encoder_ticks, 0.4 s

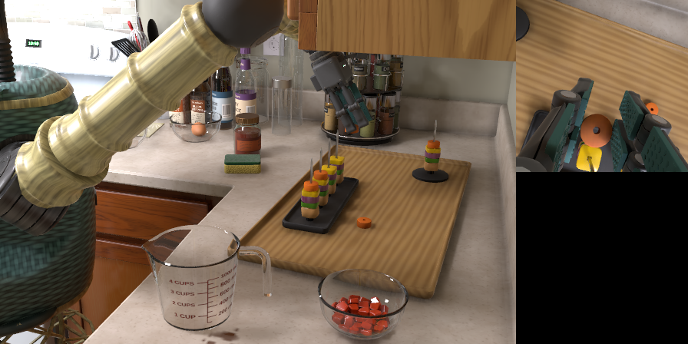R joints 139 32 55 106 98 83 104, 758 -174 1116, 37 -34 -87, -67 -74 0, 29. Torso joints 521. Base. Camera 76 -1314 1490, 34 87 -36, 93 -37 0
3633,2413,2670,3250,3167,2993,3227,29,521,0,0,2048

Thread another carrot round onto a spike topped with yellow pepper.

3648,2411,2675,3303,3176,2994,3276,24,520,0,0,2048
